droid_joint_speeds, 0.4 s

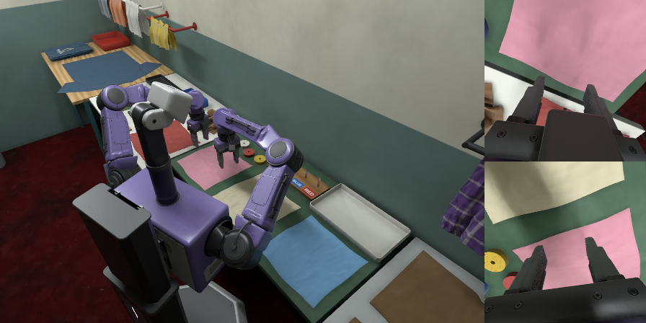R joints 123 2 75 84 -25 -99 42, 433 84 89, 0 0 -100, -88 47 0, 57. L joints 155 34 17 100 -18 -80 -48, 502 302 74, 0 0 -100, -100 3 0, 59. Torso joints 543. Base. Camera -315 -551 887, 62 47 -63, 58 -81 -3

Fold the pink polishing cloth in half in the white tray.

[-0.13, -0.09, 0.00, -0.07, -0.15, 0.07, -0.25, 0.39, -0.07, 0.10, 0.05, 0.05, -0.14, 0.03, -0.32, 0.41, 0.000, 0.000, 0.000, 0.000]
